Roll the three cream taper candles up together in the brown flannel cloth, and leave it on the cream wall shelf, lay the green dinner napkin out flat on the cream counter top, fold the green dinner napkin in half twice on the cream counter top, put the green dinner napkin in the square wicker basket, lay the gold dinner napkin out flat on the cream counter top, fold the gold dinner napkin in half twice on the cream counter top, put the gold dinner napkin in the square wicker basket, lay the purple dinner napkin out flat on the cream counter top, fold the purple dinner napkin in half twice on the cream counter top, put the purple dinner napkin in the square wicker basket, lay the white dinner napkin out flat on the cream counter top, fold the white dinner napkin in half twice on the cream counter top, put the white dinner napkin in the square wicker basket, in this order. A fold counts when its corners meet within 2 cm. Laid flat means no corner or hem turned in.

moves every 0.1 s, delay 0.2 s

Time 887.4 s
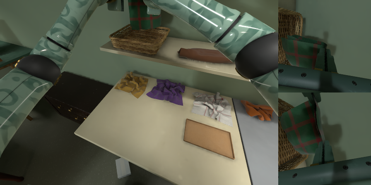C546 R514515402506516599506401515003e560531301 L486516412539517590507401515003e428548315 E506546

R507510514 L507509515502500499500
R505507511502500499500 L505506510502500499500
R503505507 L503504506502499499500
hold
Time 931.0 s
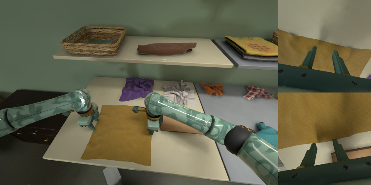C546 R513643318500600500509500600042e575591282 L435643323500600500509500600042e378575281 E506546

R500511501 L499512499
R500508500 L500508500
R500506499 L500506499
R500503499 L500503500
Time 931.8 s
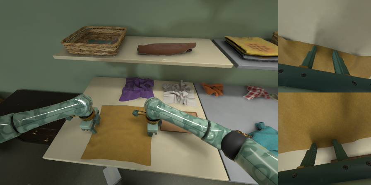C546 R513650319500600500508500600042e573595280 L434650323500600500508500600042e379579280 E506546

R501502500500500500504 L500502500500500500503
hold
hold
R501502500500500499492 L500502500501500500492
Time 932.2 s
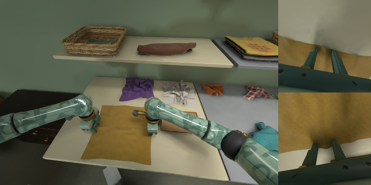C546 R513650319499600500508500600036e574594280 L434650323500600500508500600036e380579280 E506546

hold
L499502500
L499502500500500500503
R500502500500500500496 L499502500500500500496
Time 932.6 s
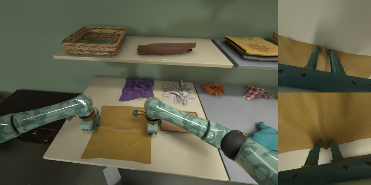C546 R513650319500600500507500600028e573594280 L435650323500600500508500600028e380579280 E506546

hold
hold
hold
R501502499500501500493 L500502500500500500493
hold
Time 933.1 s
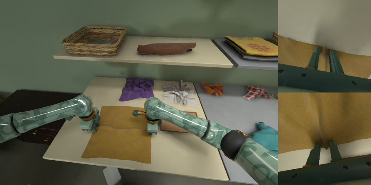C546 R513650319500600500507500600025e573594280 L434650323500600500508500600025e379579280 E506546

hold
R500502500500500500495 L499502500500500500495
hold
hold
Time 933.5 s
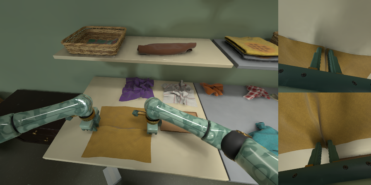C546 R513650319500600500508500600018e574594280 L435650323500600500508500600018e379579280 E506546

R501502500500500500496 L500502500500499500496
hold
hold
R501502500500500500495 L499502500500500500495
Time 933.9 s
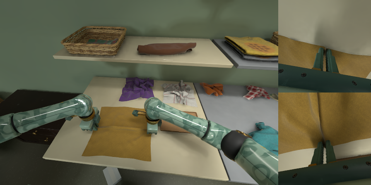C546 R513650319500600500508500600008e574595280 L434650323500600500508500600008e379579280 E506546

hold
hold
hold
R500498500 L500498500
R500493499 L500493500
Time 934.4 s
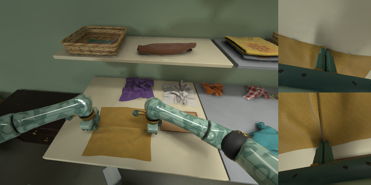C546 R513650319499600501508499600002e574595279 L434650323500600500507500600002e379579280 E506546

R500485499 L500485500
R501479499 L500480499
R500477499 L500477500
R500477499 L501477501500501500500
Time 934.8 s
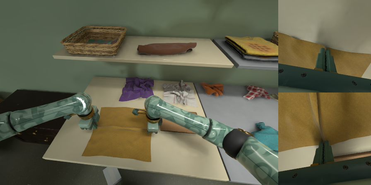C546 R513646318499600501508499600002e574593280 L434646322500600500507500600002e379577280 E506546

R501477501 L501477502501501500500
R501477502501500499500 L501478502
R500476503502500499500 L501476503502500500500
R501476504502501500500e502488507 L501475505503500500500
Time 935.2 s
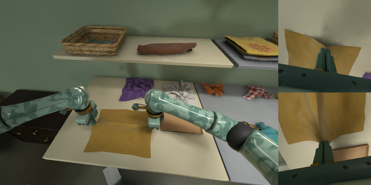C546 R513636318500600501508499600002e576588284 L435636323500600501508499600002e377573281 E506546

R501476505502501500500e502488507 L501475506503500500500
R502476506503500500500e502486508 L501476507502501500500
R502477507503500499500e502485508 L502477508503501500500
R502478508503501500500 L502478509503501500500
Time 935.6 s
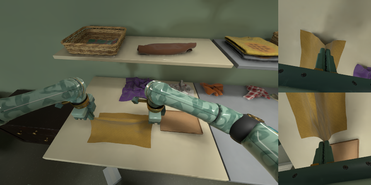C546 R513625320500600505509495600002e577582287 L435626326500600505508495600002e376568282 E506546

R502481508503501500500 L502480510503500500500
R502483509503500499500 L502483511504500500500
R502485512504500499500 L502486513504501499500
R502487515506501500500 L502487517505501499500
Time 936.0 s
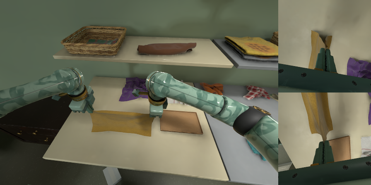C546 R514616324501600509509491599002e579576290 L436617330500600510509490599002e376565284 E506546

R503488519507501500500 L503488521506500500500
R504489521506501499500 L504488523507500500500
R503490522506501499500 L504490524507501499500
R502492521507500500500e496502501 L503492522507501499500
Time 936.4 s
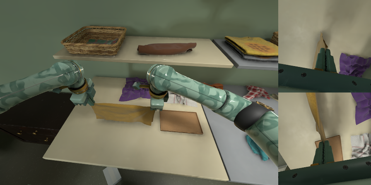C546 R516611331502598518510482598002e579573292 L437612338501599517510483598002e378564287 E506546

R502494516506500500500e497504499 L502493517506501500500
R502496511505501500500 L502495512505500500500
R501497505 L501497506
hold
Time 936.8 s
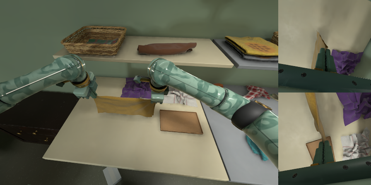C546 R517608339503597526511474596002e577573293 L439608346503597526511474596002e380564289 E506546

hold
hold
hold
hold
